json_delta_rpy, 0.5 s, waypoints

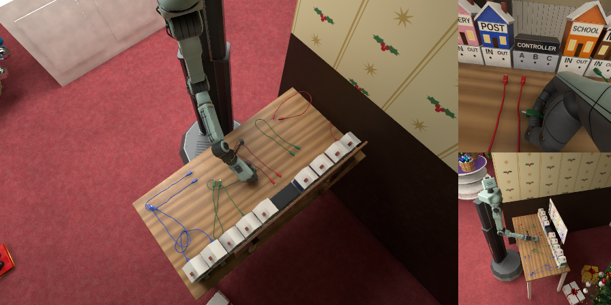R 396 298 -1, -25 42 -87, 86 51 0, 0, tips 22 40 128, 24 68 130, 8 53 87, -13 48 77. Base. Camera 897 271 1485, -38 -7 -92, -9 99 -4

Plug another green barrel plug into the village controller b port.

{"arm": {"position": {"x": 0.2, "y": 0.1, "z": 29.1}, "rotation": {"roll": -0.1, "pitch": 0.1, "yaw": -0.1}, "thumb": {"thumb_x": 2.0, "thumb_y": 17.7, "thumb_z": -7.9}, "index": {"index_x": 3.1, "index_y": -17.1, "index_z": -10.1}, "middle": {"middle_x": 0.0, "middle_y": 0.1, "middle_z": -7.8}, "ring": {"ring_x": 0.0, "ring_y": 1.0, "ring_z": -6.3}}, "base": {"forward": 0.1, "left": 0.0, "turn_left": 0.0}}
